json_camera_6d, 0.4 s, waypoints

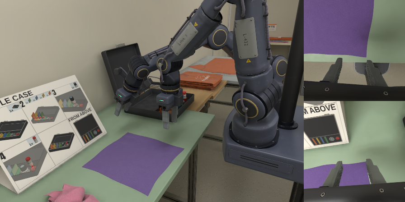R -127 39 952, -36 73 58, 55 -33 76, 49. L 68 78 829, 4 93 37, 56 -33 76, 50. Base. Camera 514, -4 -93 -37
{"right": {"position": [-0.127, 0.039, 0.952], "rotation": [-0.750, -0.597, 0.284, 0.554, -0.332, 0.764], "gripper": 0.049}, "left": {"position": [0.068, 0.078, 0.829], "rotation": [-0.831, -0.177, 0.528, 0.555, -0.331, 0.763], "gripper": 0.050}, "base": [0.000, 0.000, 0.000]}

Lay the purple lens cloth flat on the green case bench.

{"right": {"position": [-0.127, 0.039, 0.953], "rotation": [-0.749, -0.598, 0.285, 0.554, -0.330, 0.765], "gripper": 0.049}, "left": {"position": [0.069, 0.078, 0.829], "rotation": [-0.831, -0.177, 0.528, 0.556, -0.330, 0.763], "gripper": 0.050}, "base": [-0.006, 0.072, 0.027]}
